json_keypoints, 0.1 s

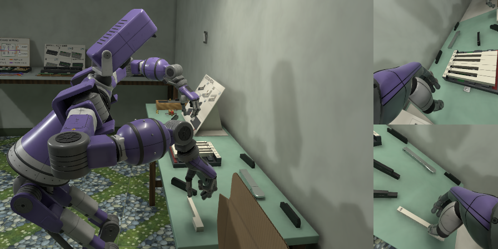R 406 -391 903, -16 0 -99, 99 1 -16, 27, tips 15 26 125, 24 68 125, 6 68 125, -10 40 66. L 499 234 972, 0 0 -100, -76 65 0, 26, tips 15 -26 124, 24 -67 125, 6 -68 126, -10 -40 66. Base. Camera 191 -1229 1415, 19 93 -32, 98 -18 5
{"right": {"points": [425.7, -390.2, 1021.7, 383.2, -390.9, 907.0, 429.6, -390.5, 899.4], "thumb": [14.9, 26.1, 124.6], "index": [24.0, 68.2, 125.2], "middle": [6.3, 68.1, 125.4], "ring": [-9.9, 40.0, 65.6]}, "left": {"points": [499.1, 234.6, 1091.9, 481.1, 249.1, 971.9, 516.4, 219.1, 971.9], "thumb": [15.3, -26.1, 124.3], "index": [23.6, -67.4, 125.0], "middle": [6.3, -67.5, 125.5], "ring": [-9.9, -40.0, 66.3]}, "base": [0.0, 0.0, 0.000]}

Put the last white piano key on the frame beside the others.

{"right": {"points": [424.8, -391.9, 999.7, 382.3, -393.7, 885.0, 428.8, -392.1, 877.4], "thumb": [15.4, 26.7, 124.2], "index": [24.0, 68.3, 125.2], "ring": [-10.0, 39.8, 65.3]}, "left": {"points": [499.3, 234.6, 1091.9, 480.9, 249.5, 971.9, 516.8, 218.9, 971.9], "thumb": [15.2, -26.0, 124.8], "index": [23.5, -67.4, 125.0], "middle": [6.3, -67.6, 125.5], "ring": [-10.0, -40.1, 65.7]}}
